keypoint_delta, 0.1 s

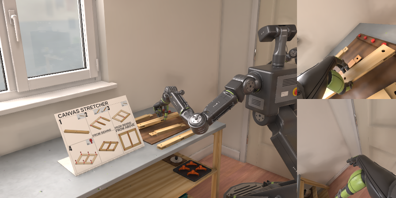R 840 423 2022, -79 61 1, 17 21 96, 96, tips 15 -12 123, 21 106 124, 4 106 125, -13 107 122, -28 104 102. L 74 646 1674, 0 100 0, 54 0 -84, 30, tips 15 -23 124, 24 -69 125, 6 -69 125, -10 -41 58, -21 -41 53. Base. Camera 712, -1 30 95, 100 2 0

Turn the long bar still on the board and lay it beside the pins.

R500500500 L513487518484499509517499492t503471491i498513496m500514495r500499498l500499498 B500500500
